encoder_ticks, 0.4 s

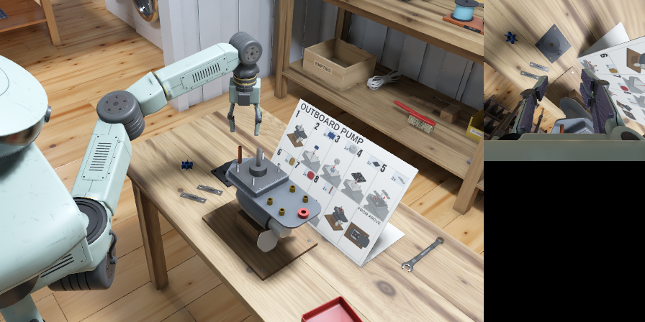R joints -54 105 85 62 79 101 -58, 810 239 226, 0 0 -100, 75 -66 0, 58. Torso joints 615. Base. Camera 112 -639 1008, 48 61 -63, 79 -61 0
1431,3248,3016,2748,2943,3201,1388,58,615,0,0,2048

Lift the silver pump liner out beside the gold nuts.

1431,3301,2940,2888,2881,3253,1519,58,615,0,0,2048
